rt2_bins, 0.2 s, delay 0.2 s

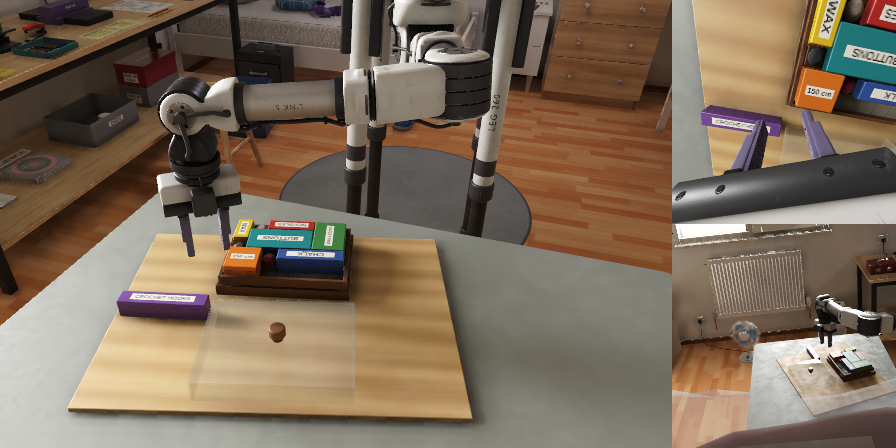R 710 -266 110, 1 0 -100, -57 82 -1, 43. Base. Camera 1329 92 613, -80 -20 -56, -24 97 1

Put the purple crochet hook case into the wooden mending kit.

0 135 117 127 128 128 156 155 128 128 128
